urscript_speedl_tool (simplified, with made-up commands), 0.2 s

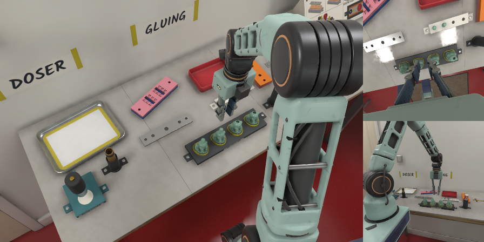R 144 790 536, -1 100 0, 85 1 53, 24. Base. Camera 906, 1 84 54, 100 -1 0

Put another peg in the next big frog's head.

speedl(in_tool([0.159, 0.170, -0.012, 0.00, 0.00, 0.00]), a=5)
rq_move(211)
set_base([0.000, 0.000, 0.00])
